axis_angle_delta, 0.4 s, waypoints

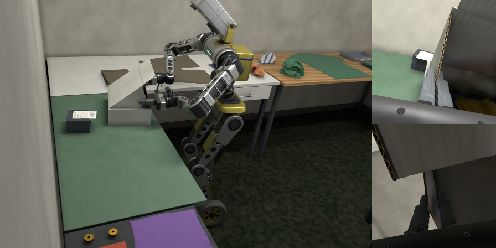R 503 -143 160, 100 1 0, -1 100 1, 16. L 488 139 139, 100 3 0, 3 -100 2, 2. Base. Camera 647 1633 895, -23 -83 -50, -97 20 11

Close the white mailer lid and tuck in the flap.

right position: -3.4 -0.2 0.0; rotation: 0.51 -0.76 -0.41 0.1
left position: 0.0 -0.1 0.0; rotation: 0.06 -0.33 -0.94 0.3; gripper: 0.0
base: 0.0 0.0 0.0
